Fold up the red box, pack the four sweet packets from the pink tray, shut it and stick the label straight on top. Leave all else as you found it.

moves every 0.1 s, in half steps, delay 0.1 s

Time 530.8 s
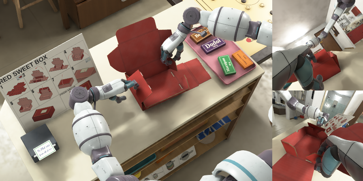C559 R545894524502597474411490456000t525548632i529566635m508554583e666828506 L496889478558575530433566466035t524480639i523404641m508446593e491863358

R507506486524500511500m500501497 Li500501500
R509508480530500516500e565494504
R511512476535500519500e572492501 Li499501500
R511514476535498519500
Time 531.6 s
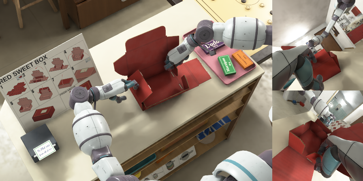C559 R547896519480597517413490452000t525548632i529566635m508555579e689827505 L496889478558575530433566466035t524480639i523404641m508446593e491863358

R503522485527498516500
R501516488519498511500e522504496
R501514491 Li499500500
R500514493503498502500
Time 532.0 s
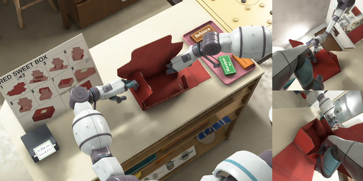C559 R548898517471590533414491450000t524548632i529566635m508555579e694827504 L496889478558575530433566466035t524480639i523404641m508446593e491863358

hold
hold
Li500499500
hold
L504502505499500502500
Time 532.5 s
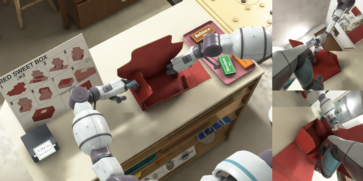C559 R548898517470589534414490450000t523548632i529566635m508555579e695827504 L496889478558575530433566466035t524480639i523404641m508446593e491863358

L512502508498500503500
L521502515497498505500
L529502518494498508500
L532502520493498510500i499498501e497496501
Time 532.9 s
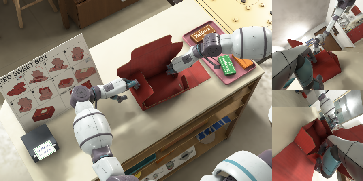C559 R548898517470589534414490450000t523547632i529566635m508555579e695827504 L499889480557577529432564464034t524480639i523405640m508446593e492863358

L532502520495498511500t500498497i500501498e496494499
Rt504516492m500500499 L525504517495498511500t500497498i500501500
L519504511494498513500t500494499i501505499m500500499
L513504509493500514500t500490498i501510498m500500496
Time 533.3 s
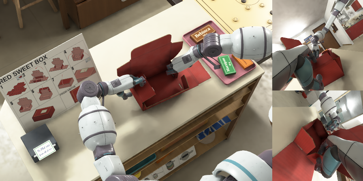C559 R548898517470589534414490450000t523548632i529566635m508556579e695827504 L504889483551582527428557461031t524477637i524406638m508446593e491862358

Rt503512495i502488493 L513506509491500516500t501486497i502513496
Rt501504498i500496498 L512508508491500516500m500500496
Rt501500500i501500500 L513508506491500516500t501492496i502509496m500500496
Rt501499500 L511510505494500513500t501493494i501505497m500500496
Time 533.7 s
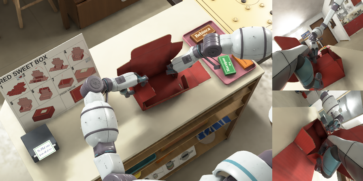C559 R547898517470589534414490450000t523547632i528566635m508555578e695827504 L506888484542588523423548458024t524474637i525413635m508446588e489859359

Rt501499500i501501500 L509510504496500509500t500496495i500501499m500500496
Rt500499500i500501500 L505508503t500499498i499498501m500500496
R500502500t500497500i500504500m500500501 Lm500499497
R501498498t501492501i499510499m500500503 Lt500498500i500500502
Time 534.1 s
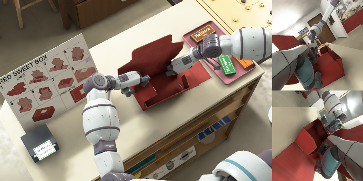C559 R548899516470589534414491450000t523545632i529567635m508556578e695828503 L507889485538590521421543457021t524471633i526414632m508446582e488859359

R502490497t501488501i498512500m500499509 Lt500499500i500499502m500500501
R505468489t501490502i498510500 Lm500501503
R510450482t500495500m500500508 Lm500501504
R513440477t500500499m500500506 Lm500500504
